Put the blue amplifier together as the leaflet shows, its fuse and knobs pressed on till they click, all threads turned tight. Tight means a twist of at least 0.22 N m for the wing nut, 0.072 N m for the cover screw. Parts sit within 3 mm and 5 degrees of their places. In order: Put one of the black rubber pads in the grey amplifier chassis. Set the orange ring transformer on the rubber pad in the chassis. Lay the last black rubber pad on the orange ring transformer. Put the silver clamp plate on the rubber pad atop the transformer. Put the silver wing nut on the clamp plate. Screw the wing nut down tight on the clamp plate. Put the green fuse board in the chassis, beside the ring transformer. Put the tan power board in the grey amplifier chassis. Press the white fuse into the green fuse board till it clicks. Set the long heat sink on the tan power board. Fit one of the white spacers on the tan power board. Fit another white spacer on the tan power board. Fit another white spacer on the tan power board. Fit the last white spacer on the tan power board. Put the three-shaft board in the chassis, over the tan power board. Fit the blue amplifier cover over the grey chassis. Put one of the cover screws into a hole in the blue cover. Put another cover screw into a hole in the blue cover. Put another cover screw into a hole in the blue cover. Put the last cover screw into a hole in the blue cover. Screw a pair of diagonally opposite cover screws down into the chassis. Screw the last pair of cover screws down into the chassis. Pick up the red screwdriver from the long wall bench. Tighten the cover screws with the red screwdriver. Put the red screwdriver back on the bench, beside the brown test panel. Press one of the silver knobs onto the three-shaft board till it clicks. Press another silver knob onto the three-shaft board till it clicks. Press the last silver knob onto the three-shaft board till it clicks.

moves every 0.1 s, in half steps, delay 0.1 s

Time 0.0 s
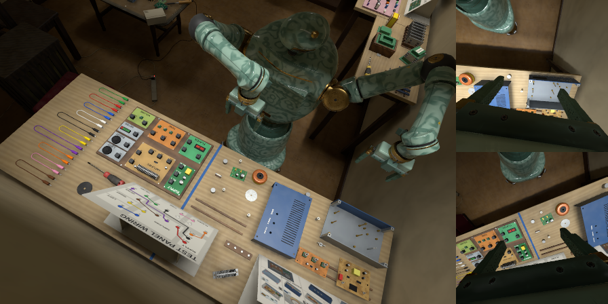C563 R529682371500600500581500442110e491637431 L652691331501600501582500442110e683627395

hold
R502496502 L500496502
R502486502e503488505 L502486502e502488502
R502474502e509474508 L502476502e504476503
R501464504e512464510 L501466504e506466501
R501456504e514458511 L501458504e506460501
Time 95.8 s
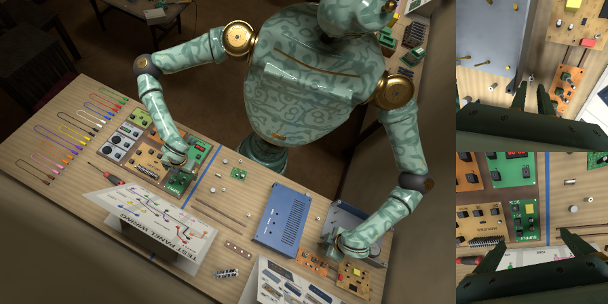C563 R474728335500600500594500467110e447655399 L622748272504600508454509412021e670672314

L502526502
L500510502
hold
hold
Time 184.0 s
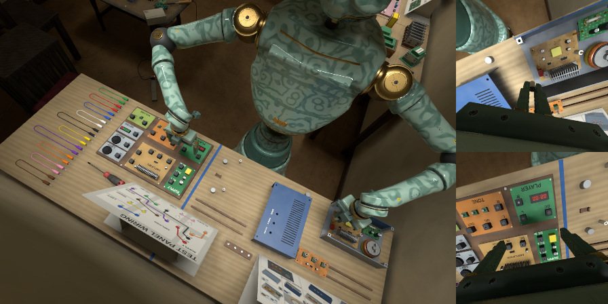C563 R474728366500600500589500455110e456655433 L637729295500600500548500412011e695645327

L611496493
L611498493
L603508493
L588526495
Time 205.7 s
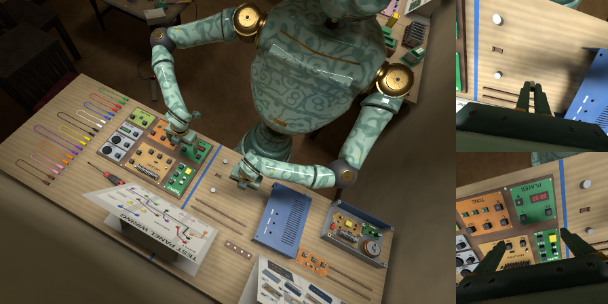C563 R474728366500600500589500455110e456655433 L542730323499600499592500460010e614672316

L606498484502488498500
L606498484502488498500
L607498482500488498500
L607500482500488498500
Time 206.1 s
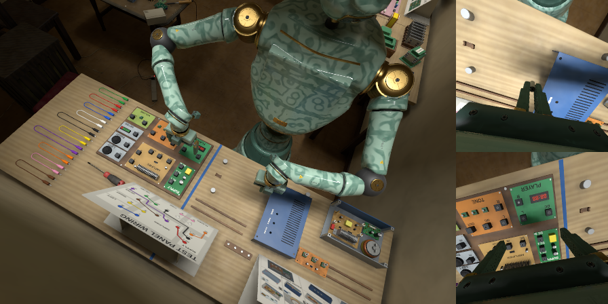C563 R474728366500600500589500455110e456655433 L564730319499600499595501468010e636671311

L607500482500490498500
L607498482500490498500
L607498482500488498500
L607498482502488498500
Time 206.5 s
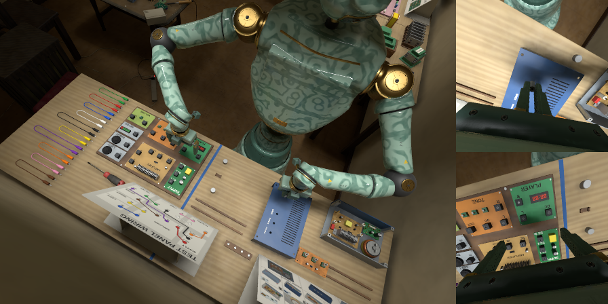C563 R474728366500600500589500455110e456655433 L586729315500600499597500476010e659666312

L607498482502488498500
L605496481500488498500
L604496483500488500500
L604496483500488500500
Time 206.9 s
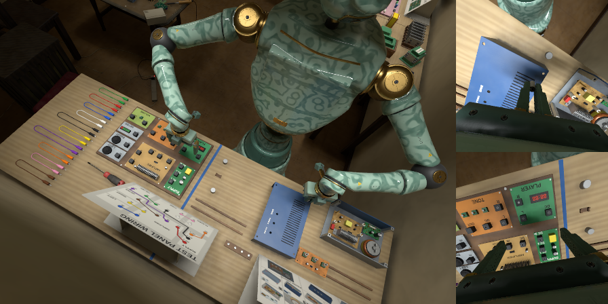C563 R474728366500600500589500455110e456655433 L609729311500600500599500485010e680658319

L605498481500490500500
L605500481500490498500
L605500481500488500500
L594510484498488500500
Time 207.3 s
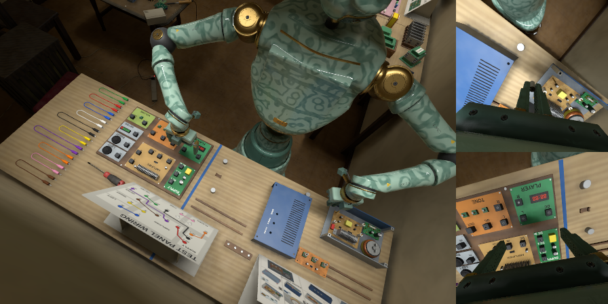C563 R474728366500600500589500455110e456655433 L631728308500600500600500493010e696647328

L579528487498490500500
L552540491500492498500
L525544496
L506534499
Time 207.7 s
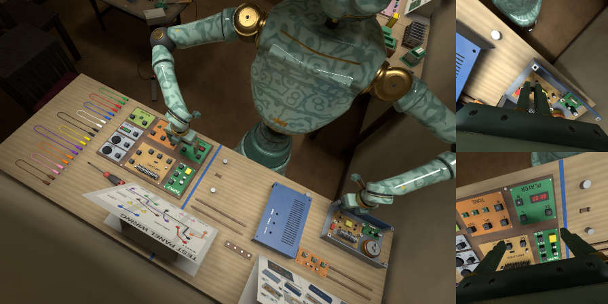C563 R474728366500600500589500454110e456655433 L643736305501600500600499499010e699644332

hold
hold
hold
L500500500
hold
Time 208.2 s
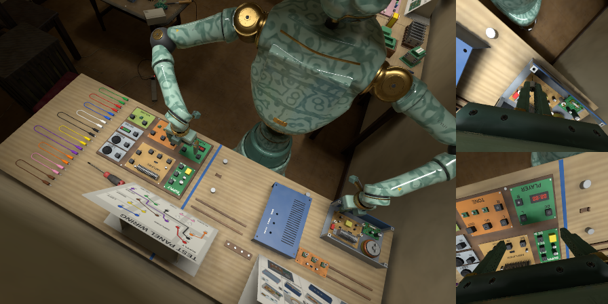C563 R474728366500600500589500455110e456655433 L643738305501600500600499498010e699645332

L500506500
L498512500502500500500
L500514500
L500510500
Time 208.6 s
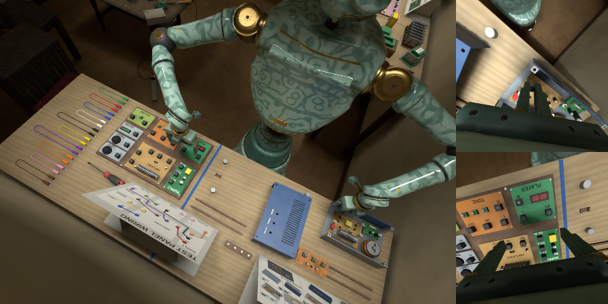C563 R474728366500600500589500455110e456655433 L643740305501600501600499498010e698646331

L500508502
L500508502
L500506500
L500506500
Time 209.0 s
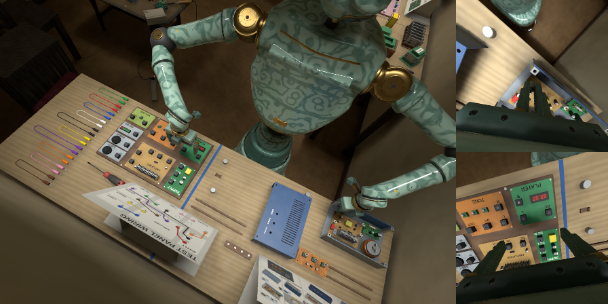C563 R474728366500600500589500455110e456655433 L643742305501600501600499498010e698647331

hold
hold
hold
L502506500
L502514500
